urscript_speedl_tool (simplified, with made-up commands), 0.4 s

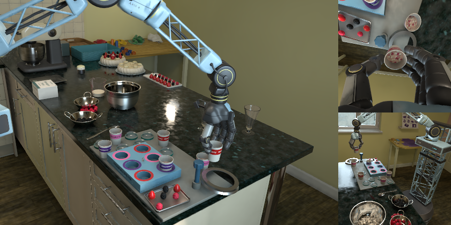R 202 583 1041, 4 100 2, 69 -4 73, 52, tips 0 -37 176, 30 33 178, 0 39 178, -30 33 178. Camera 782, 2 41 91, 100 -5 0

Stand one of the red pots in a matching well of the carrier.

speedl(in_tool([0.166, -0.170, -0.011, 0.00, 0.00, 0.00]), a=5)
rq_move(192)
set_thumb([0.000, -0.002, -0.001])
set_index([0.000, 0.000, 0.000])
set_middle([0.000, 0.002, 0.003])
set_ring([0.000, 0.000, 0.000])
